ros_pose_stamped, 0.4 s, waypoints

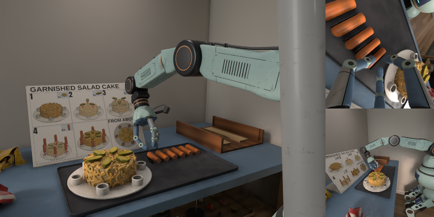R 523 94 58, -58 2 -81, -37 88 29, 25, tips 0 -20 147, 18 10 146, -18 10 146. Base. Camera -219 473 352, 85 -49 -19, -49 -87 1
pose: {position: {x: 0.5232, y: 0.0945, z: 0.0576}, orientation: {x: 0.226, y: -0.925, z: -0.084, w: 0.292}}
gripper: {position: 0.0251}
thumb: {thumb_x: 0.0000, thumb_y: -0.0204, thumb_z: 0.1469}
index: {index_x: 0.0181, index_y: 0.0101, index_z: 0.1463}
middle: {middle_x: -0.0178, middle_y: 0.0103, middle_z: 0.1465}
base: {forward: 0.0000, left: 0.0000, turn_left: 0.000}

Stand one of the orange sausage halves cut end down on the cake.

pose: {position: {x: 0.5280, y: 0.0948, z: 0.0264}, orientation: {x: 0.247, y: -0.921, z: -0.078, w: 0.291}}
gripper: {position: 0.0249}
thumb: {thumb_x: 0.0000, thumb_y: -0.0205, thumb_z: 0.1469}
index: {index_x: 0.0177, index_y: 0.0105, index_z: 0.1471}
middle: {middle_x: -0.0177, middle_y: 0.0105, middle_z: 0.1471}
base: {forward: -0.0001, left: 0.0001, turn_left: 0.000}
